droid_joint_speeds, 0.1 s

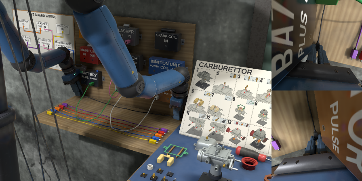R joints 12 26 63 10 -73 75, 641 -300 31, 28 10 -95, 96 0 29, 12. L joints 10 27 60 16 -77 74, 639 254 32, 23 -24 -95, -97 3 -24, 12. Torso joints 737. Base. Camera -676 -776 677, 83 44 -36, 47 -88 2

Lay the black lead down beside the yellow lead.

[0.05, -0.36, 0.76, 0.00, -0.41, 0.02, 1.00, 0.04, -0.39, 0.79, -0.01, -0.40, 0.07, 1.00, 0.001, 0.000, 0.000, 0.00]
